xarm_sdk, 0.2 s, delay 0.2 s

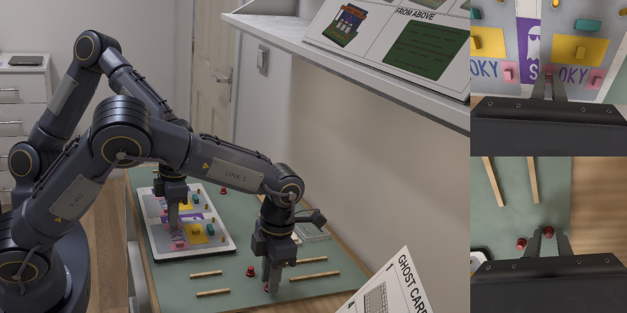R 531 -315 30, 0 0 -100, -1 -100 0, 26. L 378 -55 40, 0 0 -100, -1 -100 0, 11. Base. Camera 185 -1009 626, 31 87 -39, 95 -31 7
right.set_servo_cartesian([530.7, -315.2, 30.4, -179.8, 0.1, -0.4])
right.set_gripper_position(201)
left.set_servo_cartesian([378.3, -54.9, 40.0, -179.9, -0.2, -0.3])
left.set_gripper_position(85)
base.move(0.0, 0.0, 0.0)

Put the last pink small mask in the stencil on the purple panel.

right.set_servo_cartesian([530.6, -315.6, 28.4, -179.9, 0.1, -0.4])
left.set_servo_cartesian([378.2, -55.0, 39.8, -179.9, -0.2, -0.4])
left.set_gripper_position(54)
